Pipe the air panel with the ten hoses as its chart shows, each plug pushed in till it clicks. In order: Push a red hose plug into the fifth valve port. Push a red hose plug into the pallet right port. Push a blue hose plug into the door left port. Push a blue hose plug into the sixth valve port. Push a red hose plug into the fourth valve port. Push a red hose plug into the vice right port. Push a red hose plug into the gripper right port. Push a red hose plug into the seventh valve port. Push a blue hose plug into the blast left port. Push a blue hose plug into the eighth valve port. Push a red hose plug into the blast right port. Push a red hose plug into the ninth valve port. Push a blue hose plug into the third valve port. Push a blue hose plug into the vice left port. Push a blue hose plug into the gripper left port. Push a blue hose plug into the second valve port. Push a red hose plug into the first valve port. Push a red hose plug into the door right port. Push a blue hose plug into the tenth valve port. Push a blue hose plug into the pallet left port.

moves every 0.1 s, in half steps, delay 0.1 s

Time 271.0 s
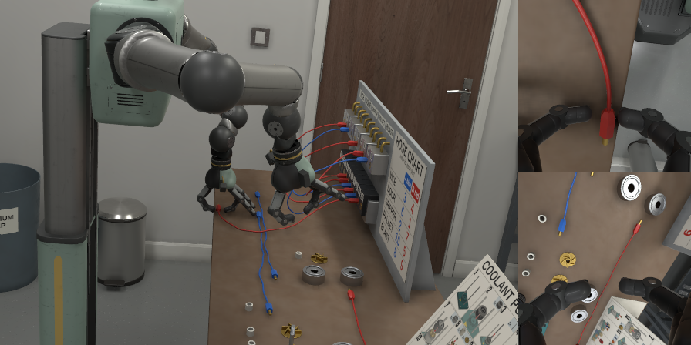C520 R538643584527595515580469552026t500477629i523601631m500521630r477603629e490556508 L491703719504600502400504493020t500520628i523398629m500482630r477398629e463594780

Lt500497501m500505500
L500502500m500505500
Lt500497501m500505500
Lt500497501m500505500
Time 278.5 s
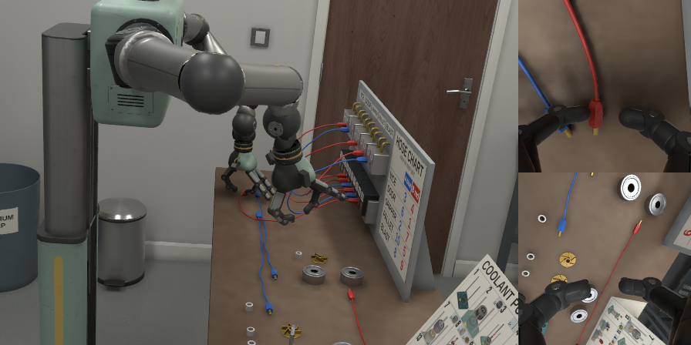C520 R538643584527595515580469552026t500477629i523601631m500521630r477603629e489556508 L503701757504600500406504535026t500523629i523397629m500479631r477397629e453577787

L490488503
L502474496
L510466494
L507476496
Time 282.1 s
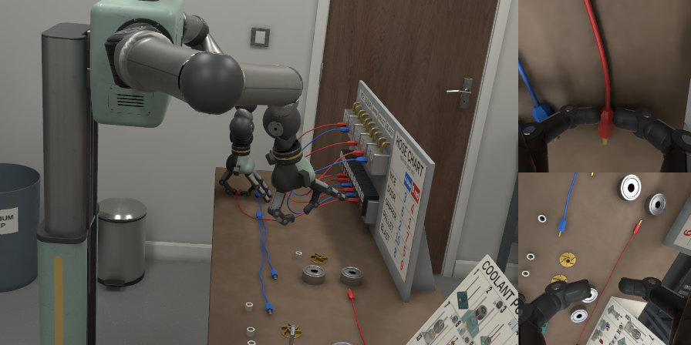C520 R538643584527595515580469552026t500477629i523601631m500521630r477603629e490556508 L504703756505600501402505519009t500516627i523403634m500490628r477404635e455579786

Li500507505m500523485r500507505
L497504499
Li500507505r500507504
hold
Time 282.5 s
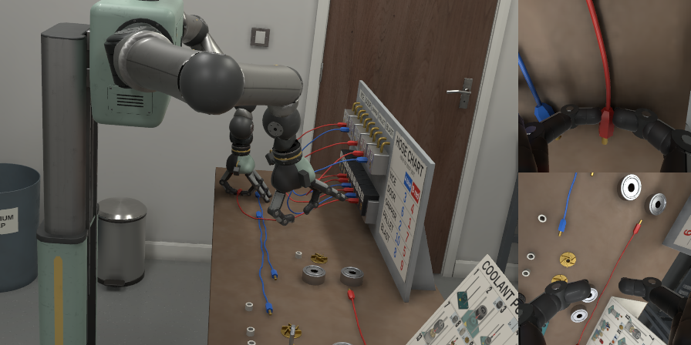C520 R538644584527595515580469552026t500477629i523601631m500521630r477603629e490556508 L505703756506600501402506519008t500516627i523405636m500490628r477407637e455579786

Lt500484490r500507504
L494506501499500503500
hold
hold
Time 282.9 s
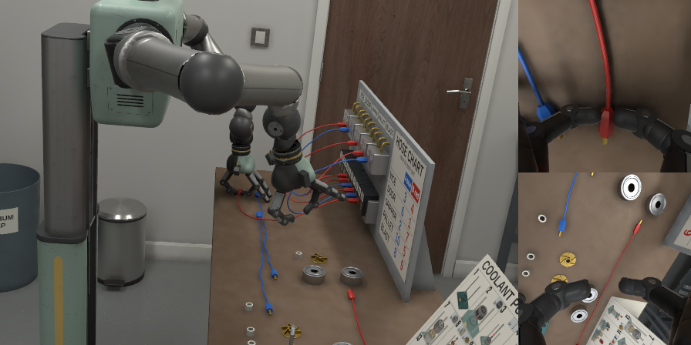C520 R538644584527595515580469552026t500477629i523601631m500521630r477603629e490556508 L505703756507600501402507518008t500516627i523406637m500490628r477408637e454579786

L496498500501500502500
L495492499
L495474491500502504500m500523485r500507504
L502452480499506503500i500503502r500507504
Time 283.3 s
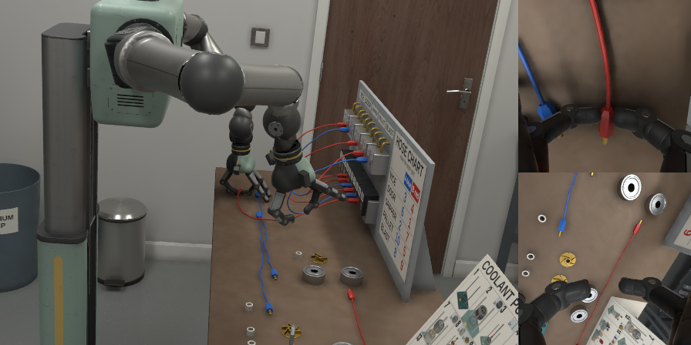C520 R539644584527595515580469552026t500477629i523601631m500521630r477603629e490556508 L504702756506600501402506519008t500516628i523409639m500490629r477412640e454578786

L516432460496514498500i500502501r500507504
L522424443495520496500t500484489r500507503
L526420431494522494500i500502501
L529418424494526494500i500503502r500503501
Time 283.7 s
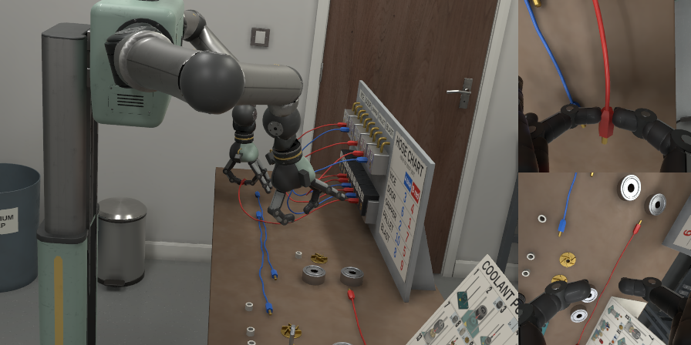C520 R538643584527595515580469552026t500477629i523601631m500521630r477603629e490556508 L508687746508600497405509530008t500516628i523412641m500490629r477421644e453575787

L533420422493528492500
L534424417493530492500
L534430412493530492500
L536438411493530492500
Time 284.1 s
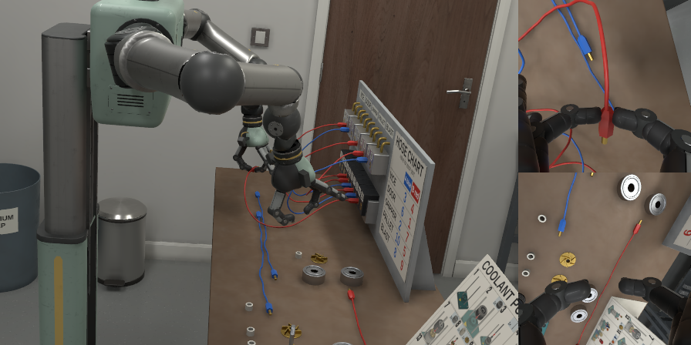C520 R538643584527595515580469552026t500477629i523601631m500521630r477603629e490556508 L516670728513599490414516549008t500516628i523415642m500490629r477423645e460575786

L536440409492532491500e564504483
L537440406492534491500i500499499m500523486e571500479
L538440407490534492500e572498473
L538440407490532492500
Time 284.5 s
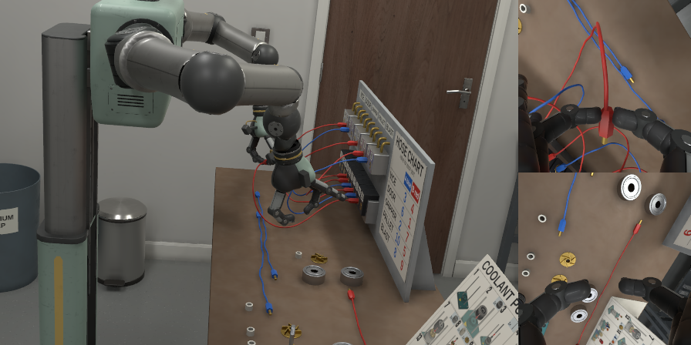C520 R538643584527595515580469552026t500477629i523601631m500521630r477603629e490556508 L524656708516597481430524567008t500516628i523415642m500490629r477423645e475575781

L538440407492532491500i500502501
L538442407492534491500e578486458
L541446417496534493500e577468457
L545454436502534496500t500483488i500503501e575452450
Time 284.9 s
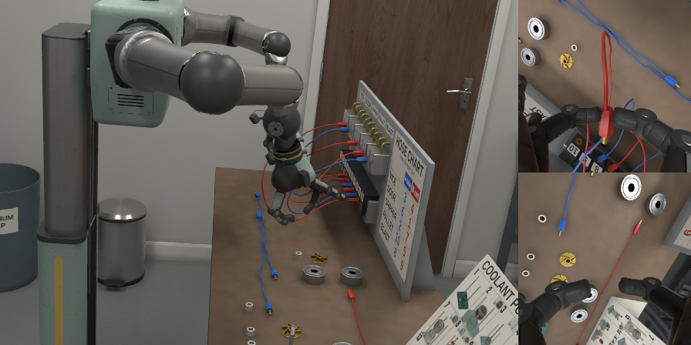C520 R538644584527595515580469552026t500477629i523601631m500521630r477603629e489557508 L533644688516595472451532581008t500516628i523416643m500490629r477423645e492572772

L559470470513534502500e576438443
L569486503524532505500e570430435
L577494524534532506500i500503501e572422418
L579500535539534507500e568412403
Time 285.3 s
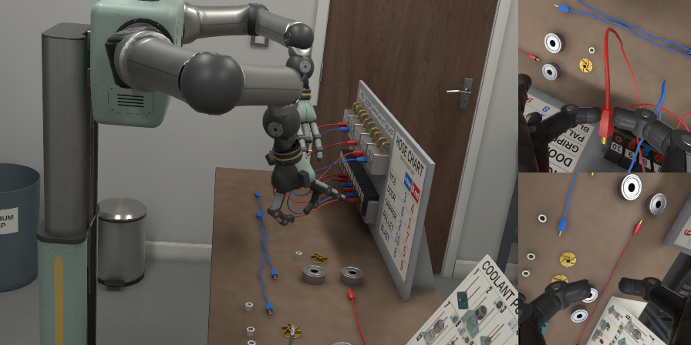C520 R538644584527595515580469552026t500477629i523601631m500521630r477603629e489556508 L547638683508598481473520594008t500516628i523419644m500490629r477423645e508556757

L580506536537532508500e559416395
L579508535534528506500e550430389
L576518527525520504500e540458399
L571532521514512501500e535500421
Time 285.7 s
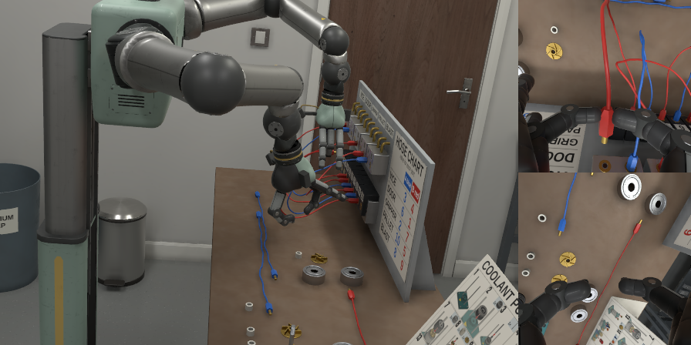C520 R539644584527595515580469552026t500477629i523601631m500521630r477603629e489556508 L565640691501600507495493600008t500516628i523421644m500490629r477423645e519542735

L559540516e528526446
L547542512
L528532509
L512518504
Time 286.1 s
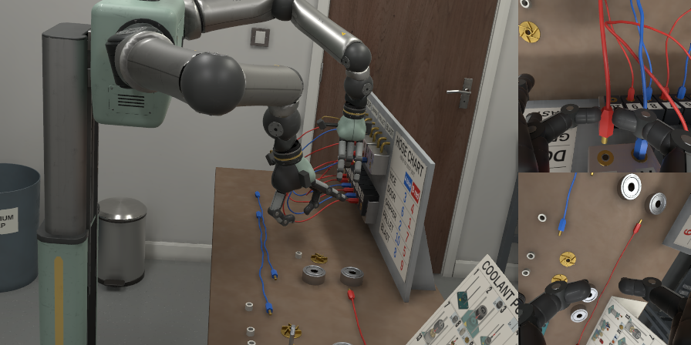C520 R539644584527595515580469552026t500477629i523601631m500521630r477603629e489556508 L578648694500599511499489599008t500516628i523421644m500490629r477423645e523547726

L501506502
hold
hold
hold
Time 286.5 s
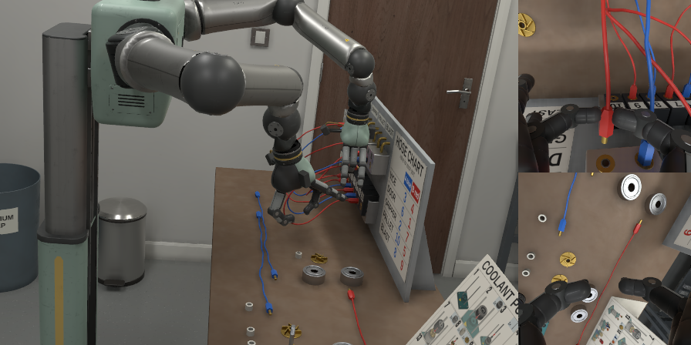C520 R538644584527595515580469552026t500477629i523601631m500521630r477603629e489556508 L579650694501599511498489599008t500516628i523421644m500490629r477423645e524548726

hold
hold
hold
L495498503
hold
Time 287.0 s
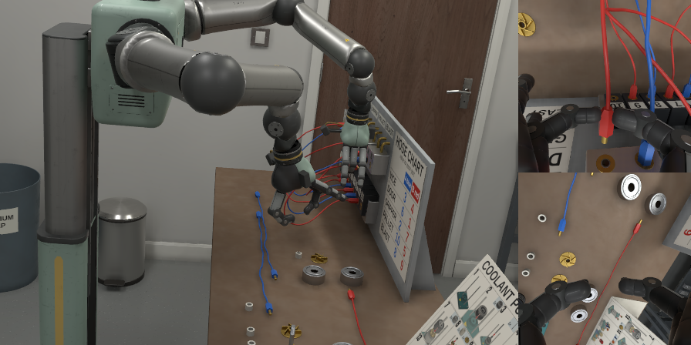C520 R538644584527595515580469552026t500477629i523601631m500521630r477603629e489556508 L579650694501599511498490599008t500516628i523421644m500490629r477423645e523548726

hold
hold
hold
L511488503501498495500
L520480502501494490500t500483487i500501501m500522486
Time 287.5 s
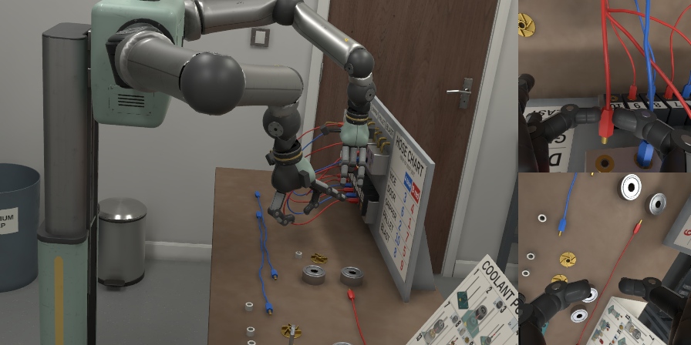C520 R538644584527595515580469552026t500477629i523601631m500521630r477603629e489556508 L580649694502599511498489599008t500516628i523421644m500490629r477423645e523547726

L520484502
L515496502
L511504503
L509506504
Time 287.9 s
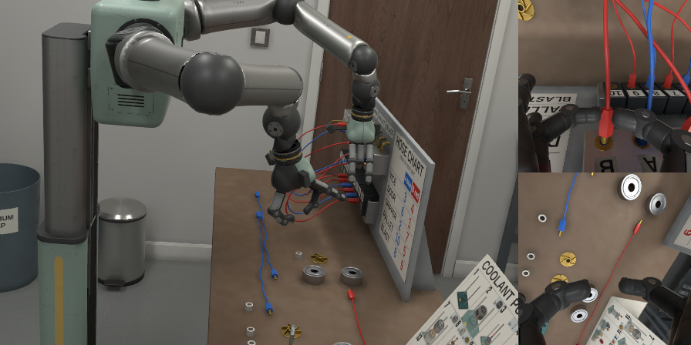C520 R538644584527595515580469552026t500477629i523601631m500521630r477603629e489556508 L584648694504599511495489599008t500515627i523422645m500490629r477423645e524548724

L509506504
L507506503
L507502503
L508498502499500498500
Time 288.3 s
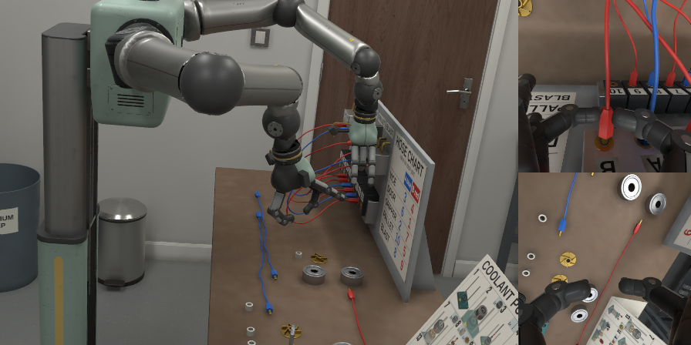C520 R538643583527595516580469552026t500477629i523601631m500521630r477603629e489556508 L585649695505599511495489599008t500515627i523422645m500490629r477423645e525549723

L512496500501500497500
L512494500500500496500
hold
L504498500
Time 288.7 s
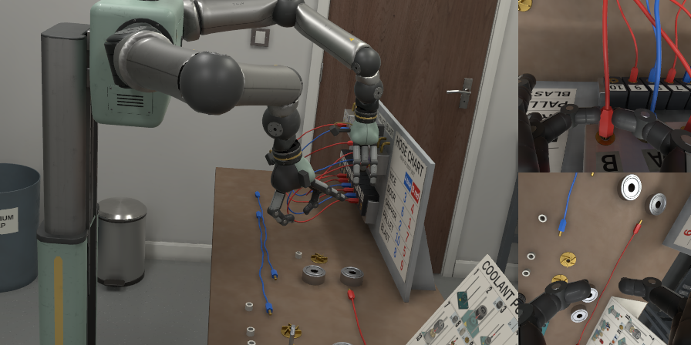C520 R538644584527595516580469552026t500477629i523601631m500521630r477603629e489556508 L587648694506599511495489599008t500515627i523422645m500490630r477423645e524548723

hold
hold
hold
L511496498500504496500
L516494495499508491500
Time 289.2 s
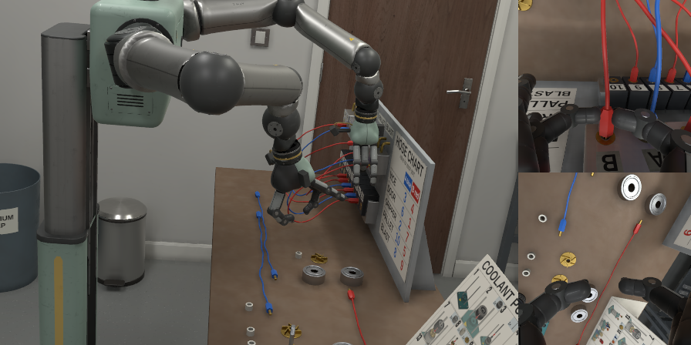C520 R538643584527595515580469552026t500477629i523601631m500521630r477603629e489556508 L587648694507599512495489599008t500515627i523422645m500490630r477423645e524548723

L519494496499506491500
L520496498
L520498498
L522498498t500485491m500525481
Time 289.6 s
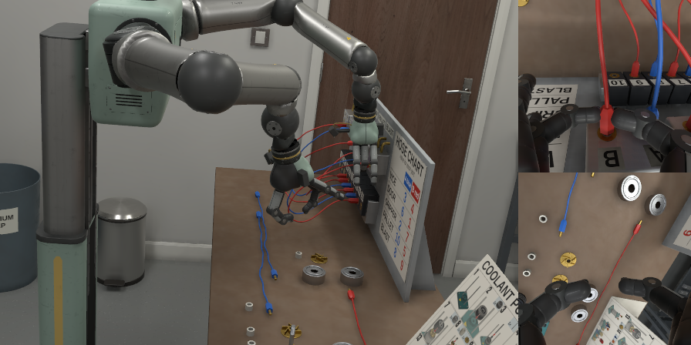C520 R538643584527595515580469552026t500477629i523601631m500521630r477603629e490556508 L588648694511599512497489599008t500515627i523422645m500490630r477423645e524548724

L522496498
L522496498
L524496497
L524494497
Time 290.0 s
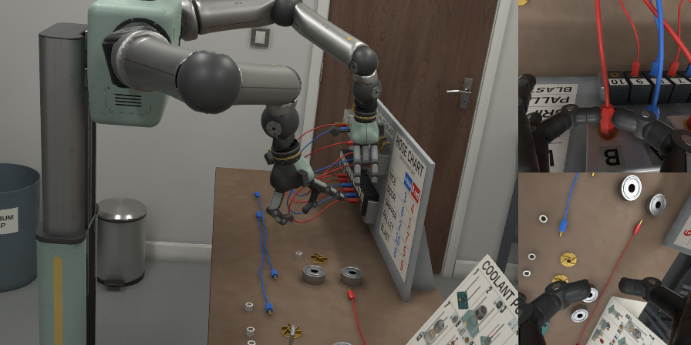C520 R538643584527595515580469552026t500477629i523601631m500521630r477603629e490556508 L588648694511599512497489599008t500515627i523422645m500490629r477423645e524549723

hold
hold
hold
hold
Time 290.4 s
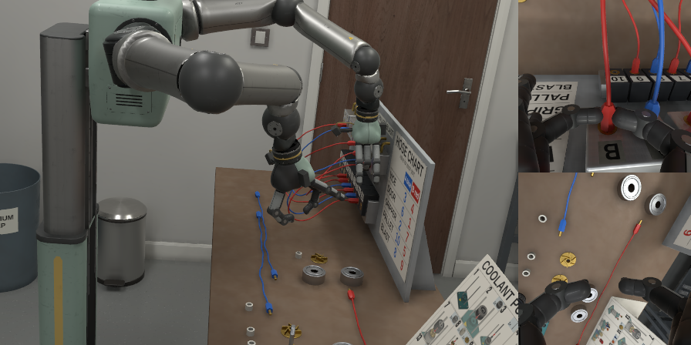C520 R538643584527595515580469552026t500477629i523601631m500521630r477603629e490556508 L589647694511599512497489599007t500516628i523422645m500491629r477423645e525548723

hold
hold
L512500497
L508500498
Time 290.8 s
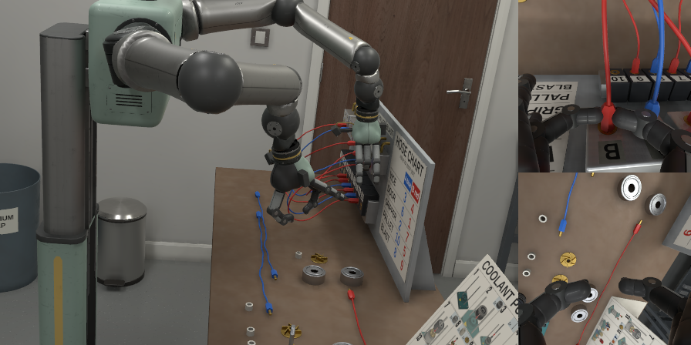C520 R538643584527595515580469552026t500477629i523601631m500521630r477603629e490556508 L589647694511599512497489599007t500516628i523422645m500491629r477423645e525548723

L503502498
L497502499t500488493m500518488
Lt500496498m500507497
L497502499t500501500m500501500
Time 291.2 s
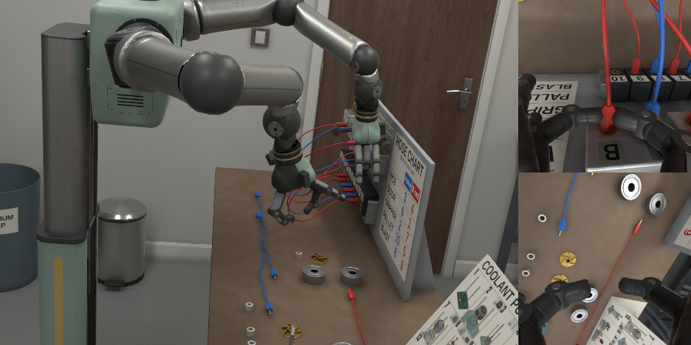C520 R539644584527595515580469552026t500477629i523601631m500521630r477603629e490556508 L589647694511599511497489599008t500516628i523422645m500491629r477423645e524548724

L497502499m500499500
hold
Lt500501500m500498500
Lt500503500i500498499m500496501r500498499
Lt500505500i500491495m500491501r500491496
Lt500505501i500486492m500491501r500486493
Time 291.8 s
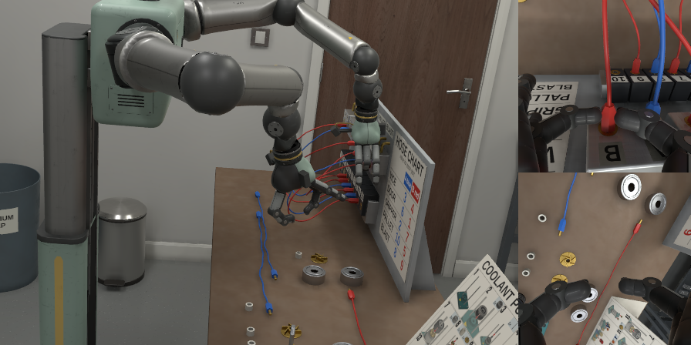C520 R538644584527595515580469552026t500477629i523601631m500521630r477603629e489556508 L589647694511599511497489599013t500519628i523421645m500488629r477422644e524548724

Li500484491m500495501r500483490
Lt500504502i500485490r500485490
L495498503t500503502i500489492r500489492
L493492504i500493494r500493494
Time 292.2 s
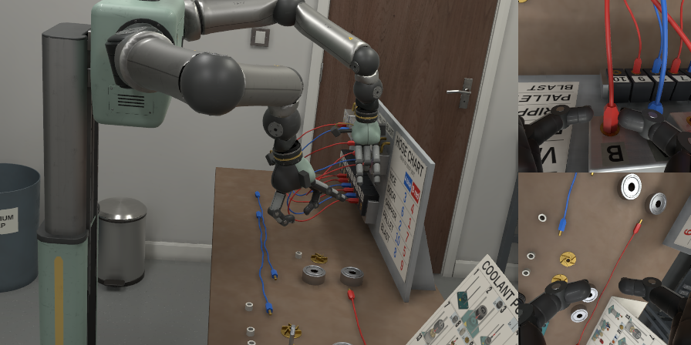C520 R538644583527595516580469552026t500477629i523601631m500521630r477603629e489556508 L589647693511599512498489599023t500522628i523403634m500482630r477402634e524548724

L488478503
L477462497t500502500i500498498m500497500
L456448493t500500499i500497497r500497497e483460519
L438444493497498499500t500498499
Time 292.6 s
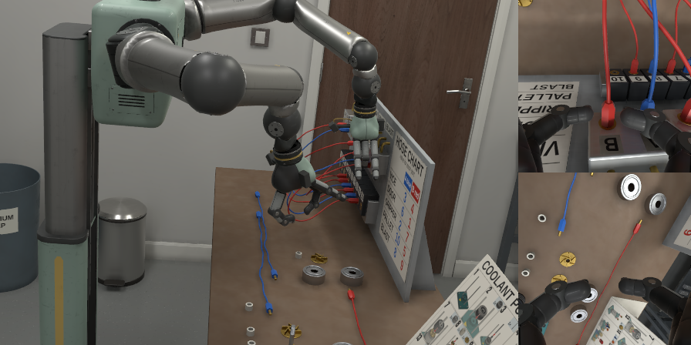C520 R539644584527595515580469552026t500477629i523601631m500521630r477603629e489556508 L586642693512599511497489599027t500525629i523400632m500481630r477401632e522542728

L425454503495488499500t500498500
L419474513492476498500
L421494524485464498500
L426510532481454495500
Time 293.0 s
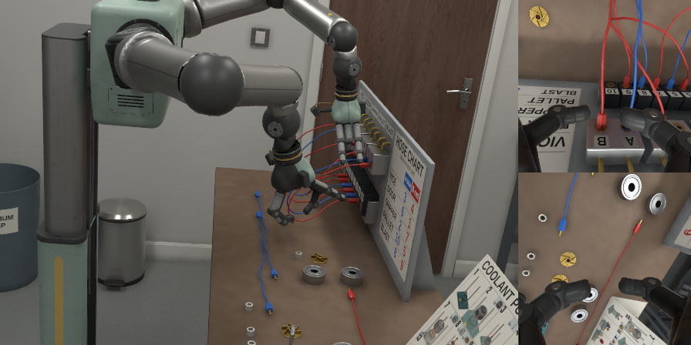C520 R538643583527595516580469552026t500477629i523601631m500521630r477603629e489556508 L569634694513599508485494599027t500523629i523400631m500479630r477400632e513539743

L426518537478448494500e447524587
L425518535477448493500e439524585
L423516534477448493500
L423516534478448494500
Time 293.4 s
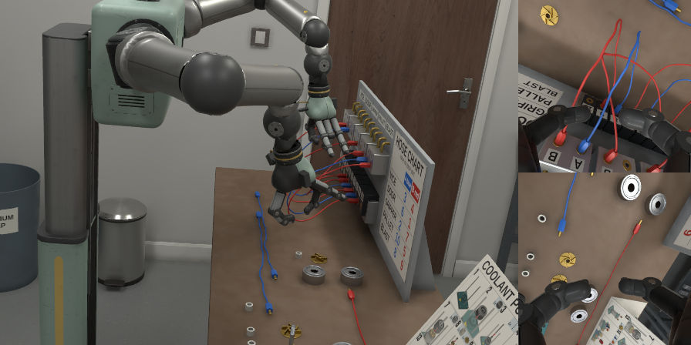C520 R539644584527595515580469552026t500477629i523601631m500521630r477603629e489556508 L554638701517598497449511585026t500523629i523400631m500479630r477400632e500544763

L424518533478448494500
L429518533480450493500
L439516527483456494500
L452512521486466497500
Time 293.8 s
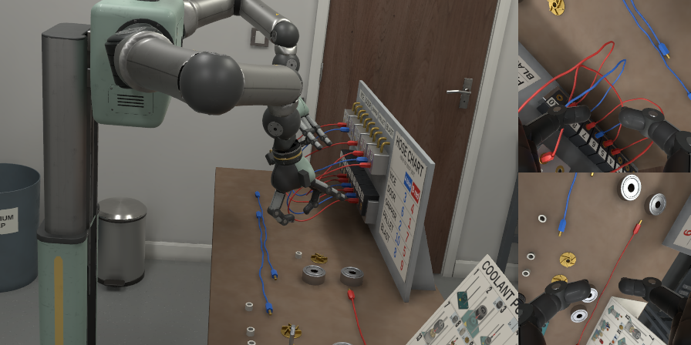C520 R538643584527595515580469552026t500477629i523601631m500521630r477603629e489557508 L538642708525596489422527556026t500523629i523400631m500479630r477400632e482553777

L470506513492480498500
L487502505497492499500
hold
hold
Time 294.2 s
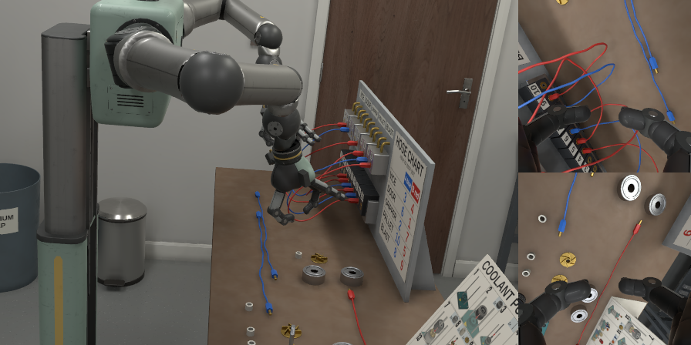C520 R538643584527595515580469552026t500477629i523601631m500521630r477603629e489556508 L533643711528595488415531544026t500523629i523400631m500479630r477400632e477555780

hold
hold
hold
hold
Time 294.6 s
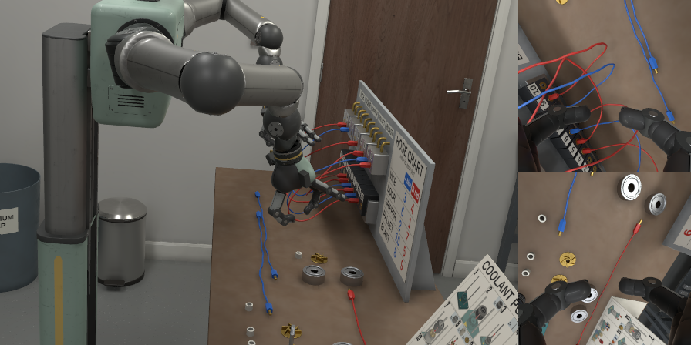C520 R538644584527595515580469552026t500477629i523601631m500521630r477603629e489556508 L533643711528595488415530544026t500523629i523400631m500479630r477400632e477555780

L496498498
L498498497
hold
hold
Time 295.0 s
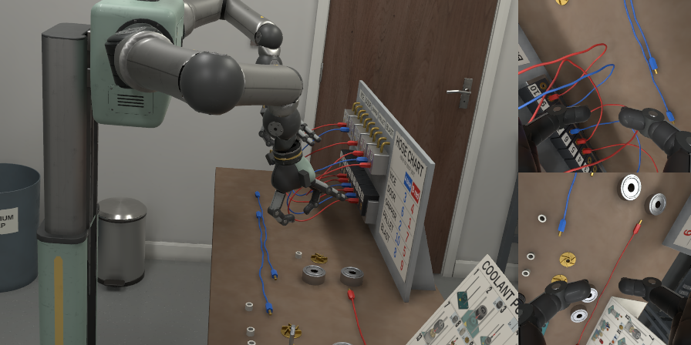C520 R538644584527595515580469552026t500477629i523601631m500521630r477603629e489556508 L533643710528595488416530544026t500523629i523400631m500479630r477400632e477555780

hold
B496501500
B484502500
B468504500
B456506499
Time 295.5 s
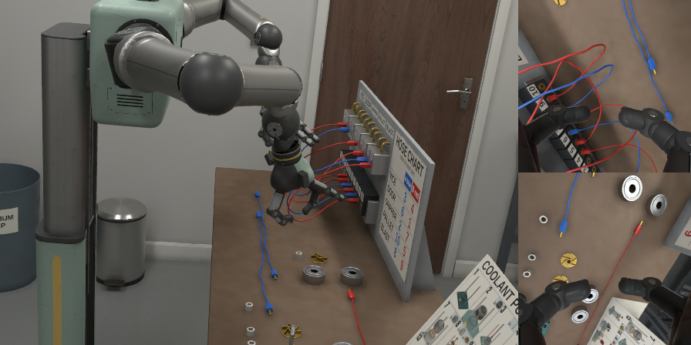C520 R536644584526595515580470552026t500477629i523601631m500521630r477603629e482556508 L530644711527595488415530544026t500523629i523400631m500479630r477400632e470555781

B451508499
B452507500
B461506500
B477504500
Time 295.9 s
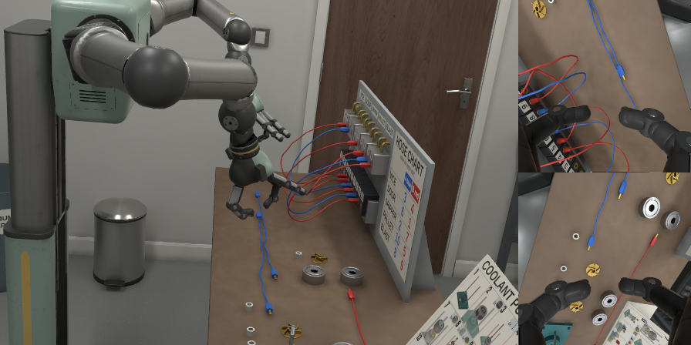C520 R511643586528595515580468552026t500477629i523601631m500521630r477603629e462556510 L505642713529595488416531544026t500523629i523400631m500479630r477400632e450555783

hold
hold
hold
hold
